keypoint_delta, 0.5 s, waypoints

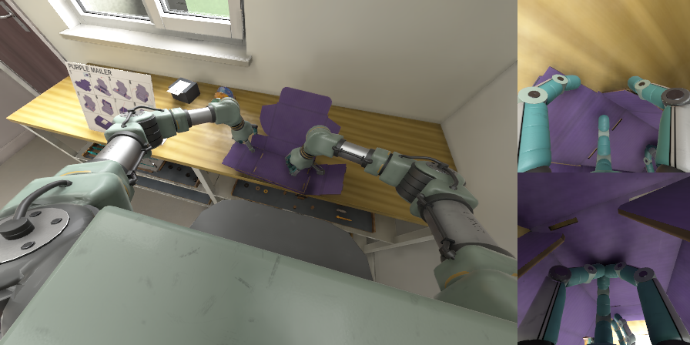R 147 647 408, -19 97 17, -93 -12 -35, 0, tips 0 -6 141, 4 5 142, -8 4 144. L -43 633 547, 27 94 21, 61 -33 72, 74, tips 0 45 147, 40 -20 146, -39 -22 147. Base. Head 15 59. Camera 660, 0 86 51, 100 0 0

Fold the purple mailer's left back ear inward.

R497515498498501496498500496t500498503i499497500m505498497 L511473437492508495500498474i499498501m500500500 B500500500 E499500
